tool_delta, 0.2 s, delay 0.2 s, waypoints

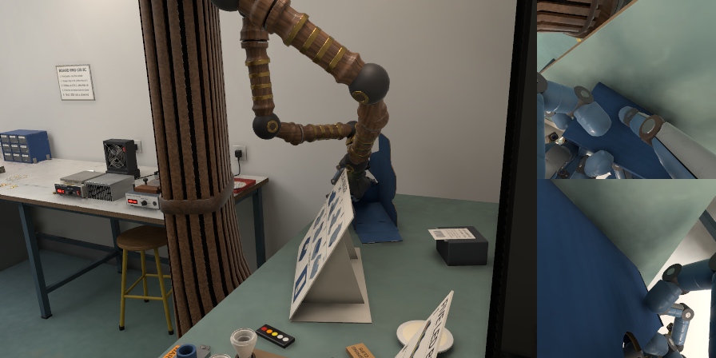R 297 589 1768, 5 70 71, -27 -68 68, 15, tips 0 0 179, 37 1 133, 0 35 132, -34 0 133. L 327 589 1807, -6 83 -56, 25 55 79, 15, tips 0 0 179, 34 0 132, 0 -35 132, -102 -2 179. Base. Camera 629, -1 27 96, 100 5 0

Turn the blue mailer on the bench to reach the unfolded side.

R500500500500500500499t500501500i495499498m500499500r500500501 L500500500500501501499t500499499i499500501m500499502r512502501 B500500500
